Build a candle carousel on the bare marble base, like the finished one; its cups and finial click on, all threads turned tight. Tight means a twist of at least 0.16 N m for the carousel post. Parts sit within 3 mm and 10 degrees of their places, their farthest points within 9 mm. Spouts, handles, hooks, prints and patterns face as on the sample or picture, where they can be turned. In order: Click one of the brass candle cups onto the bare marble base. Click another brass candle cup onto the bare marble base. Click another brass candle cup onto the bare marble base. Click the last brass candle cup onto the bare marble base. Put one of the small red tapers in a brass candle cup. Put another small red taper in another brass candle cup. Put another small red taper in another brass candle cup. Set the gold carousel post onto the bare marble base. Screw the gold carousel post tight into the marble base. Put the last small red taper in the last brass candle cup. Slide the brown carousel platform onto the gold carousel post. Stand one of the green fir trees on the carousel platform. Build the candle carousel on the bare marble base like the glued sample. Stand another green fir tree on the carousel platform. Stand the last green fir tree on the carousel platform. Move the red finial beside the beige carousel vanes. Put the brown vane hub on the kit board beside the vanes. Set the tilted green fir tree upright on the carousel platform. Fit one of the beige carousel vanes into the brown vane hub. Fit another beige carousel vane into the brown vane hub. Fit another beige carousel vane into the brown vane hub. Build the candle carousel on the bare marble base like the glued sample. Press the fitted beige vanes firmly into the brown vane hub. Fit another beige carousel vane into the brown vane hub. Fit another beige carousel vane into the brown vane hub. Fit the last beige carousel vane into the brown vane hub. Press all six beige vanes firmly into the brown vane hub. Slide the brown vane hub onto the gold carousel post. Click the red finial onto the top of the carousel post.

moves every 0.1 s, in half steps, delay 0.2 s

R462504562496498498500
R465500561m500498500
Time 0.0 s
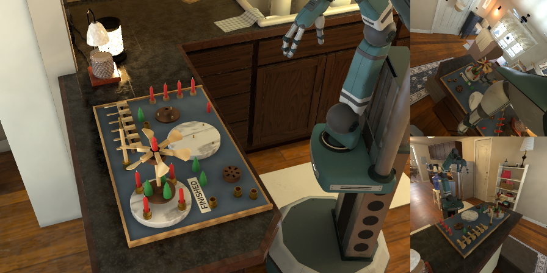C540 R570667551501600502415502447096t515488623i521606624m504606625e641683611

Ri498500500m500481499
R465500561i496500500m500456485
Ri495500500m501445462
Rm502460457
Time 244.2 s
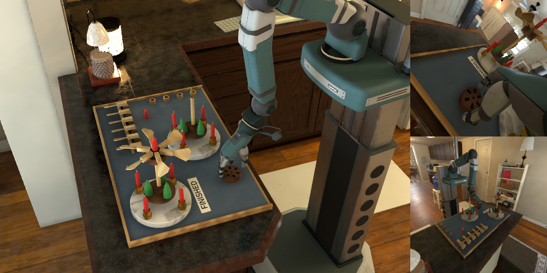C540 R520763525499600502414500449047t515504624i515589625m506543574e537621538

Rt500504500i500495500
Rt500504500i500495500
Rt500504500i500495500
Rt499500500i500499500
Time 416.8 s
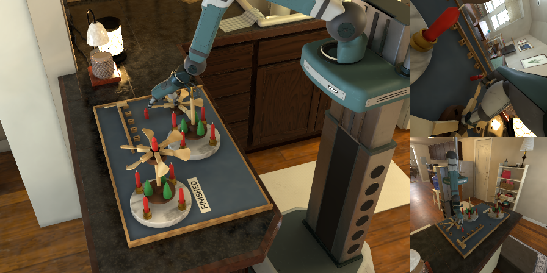C540 R459760609490593536403499478054t515500625i515594626m506545563e526630592

hold
R498500499499500497500t502519501i501481501
R496496498499500493500t501507501i500494501
R496496498t500499500i500501500
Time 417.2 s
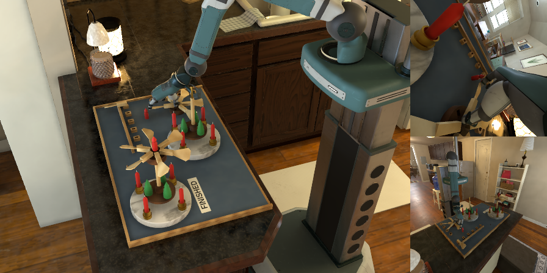C540 R459761610490593536403498478054t515500625i515594626m506545563e526631593

R498498499499500497500t499497500i500503500
Rt499497500i500503500
R500498500
R499494497499498497500t500498500m500499503
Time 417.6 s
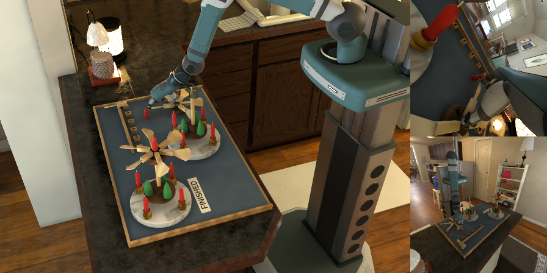C540 R459761609493593535403502478058t515498625i515596625m506545563e526630592

R500490496499498493500i500501500m500500506
R502484487498498486500m500500506
R508482479496496482500m500500506
R514488476497496487500m500500505
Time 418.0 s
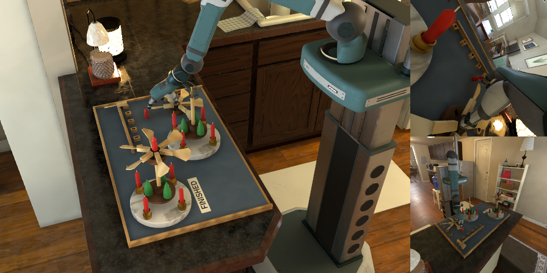C540 R459760609495594535403504477061t515495625i515599625m506544566e526629592

R523498480m500500504
R527502496499500497500
R525502513499504497500
R512502530500506500500m500500501
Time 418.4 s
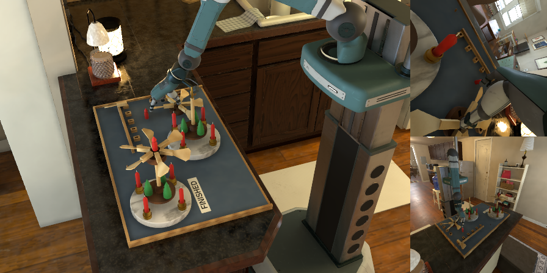C540 R463757604503594533404512474062t515495625i515599625m506544573e527625590

R497502541500508500500
R490500546500508500500
R491500549500508500500
R495500551500510500500
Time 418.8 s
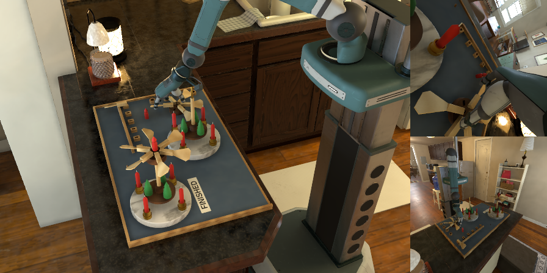C540 R465758610505594533403512478062t515495625i515599625m506544574e528625593

R500500549500510500500
R506500546500508500500
R509500540500508500500
R507500530
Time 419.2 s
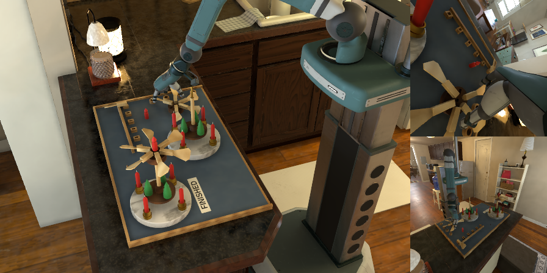C540 R464758620507594532402513485062t515495625i515599625m506544574e529627598

R504500518500502500500
hold
hold
hold
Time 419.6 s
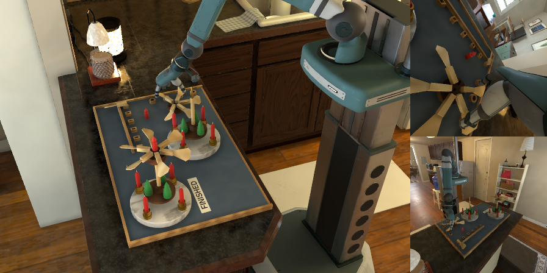C540 R466758626509594532401513489062t515495625i515599625m506544574e530627601

R502492501
R500486500
R496478500
R487474498
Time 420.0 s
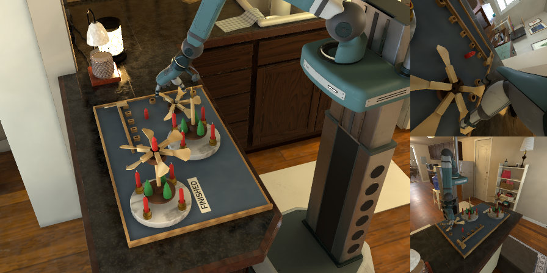C540 R466757626509594532401513489062t515495625i515599625m506544574e530626601

R470480494501496503500
R448492487503492504500
R424502482504488504500
R408504478504486504500
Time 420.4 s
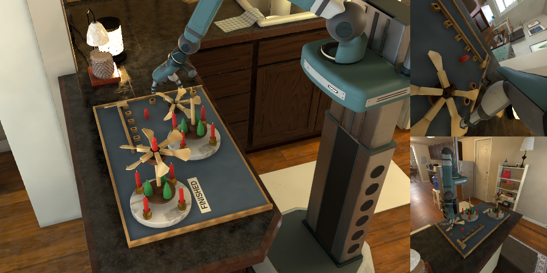C540 R461752625507594533402512487062t515495625i515599625m506544574e531624600

R399504478506486505500
R395504477505486507500
R396504475505488507500
R401504475505488507500
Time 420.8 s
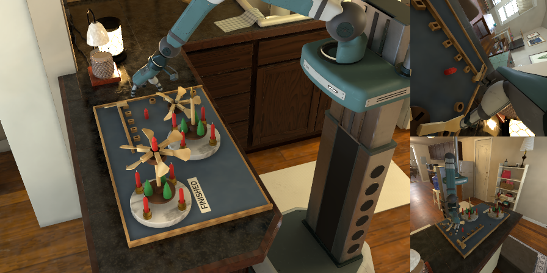C540 R441753622501593537403510478062t515495625i515599625m506544574e526633597

R414504479504490506500
R428504482504492506500
R449508486502494505500
R467512490
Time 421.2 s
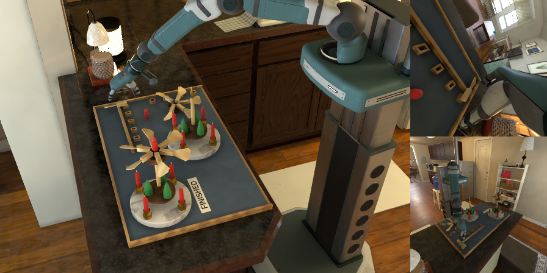C540 R421754617494592540405507470062t515495625i515599625m506544574e521649593

R483512494501498503500
R492510498
R498506499
hold
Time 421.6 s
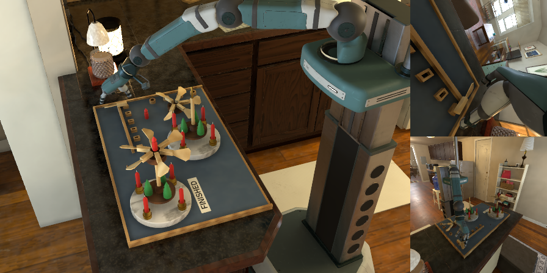C540 R415756616491591540405505468062t515495625i515599625m506544574e520660592

R500500500
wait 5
R500506500
R500512500
R500522500
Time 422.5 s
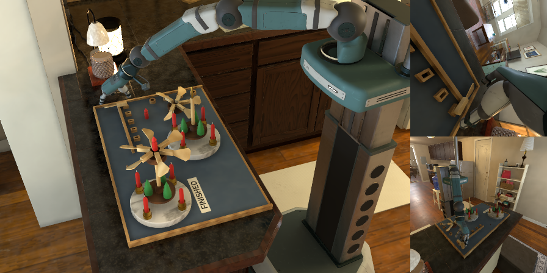C540 R415757616491591540405505468062t515495625i515599625m506544574e520661592

R500526500
R500524500
R498512499500500500500
R500506500
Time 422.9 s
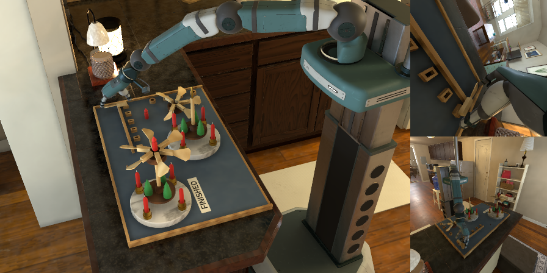C540 R415761616491591540405505468062t515495625i515599625m506544574e520665591

hold
hold
Rt500504500i500495500
R500500500
Rt500504500
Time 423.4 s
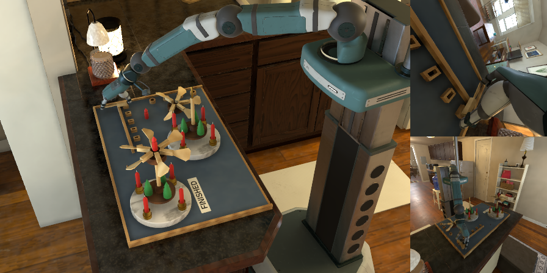C540 R415763616491591540405505468062t515495625i515599626m506544574e520668591

Rt500504500i500502500
Ri500495501m500500499
Rt501510501i501487501m500500497
Rt501514501i501480501
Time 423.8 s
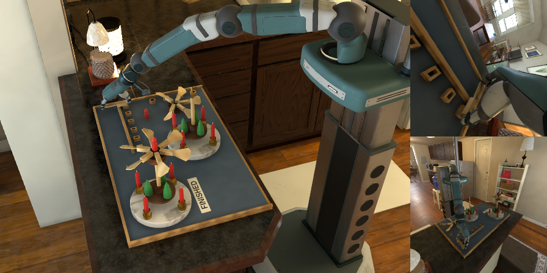C540 R415763616491591540405505468056t515499625i515597625m506544574e520668591

Rt501515501i501483501m500500497
Rt500517501i501483501m500500497
Rm500500497
Rm500500497
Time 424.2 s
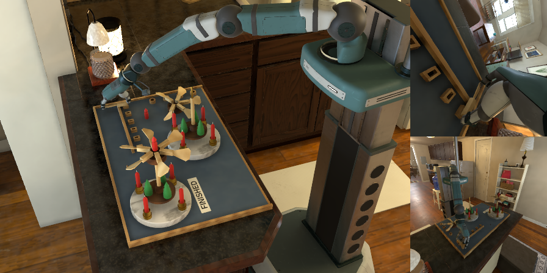C540 R415763616491591540405505468055t515499625i515594626m506544571e520668591

R500494500
R502486501m500500497
R504474502
R507466499m500500497
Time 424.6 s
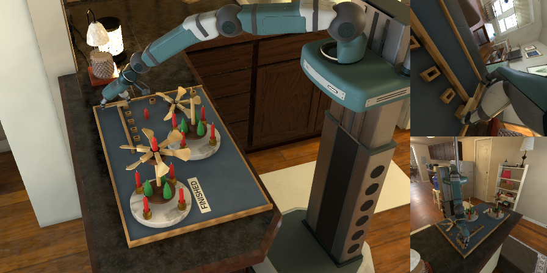C540 R415762616491591540405505468054t515499625i515594626m506544567e520667591

R519470498
R535478497498502499500m500501498
R558488496
R579492495498504499500
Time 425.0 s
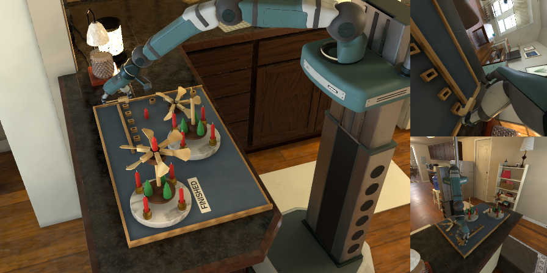C540 R418756615491591540405505468054t515500625i515594626m506544564e520658592

R593494493498504499500
R600494492498504499500
R598496493497504496500
R590498494497504496500
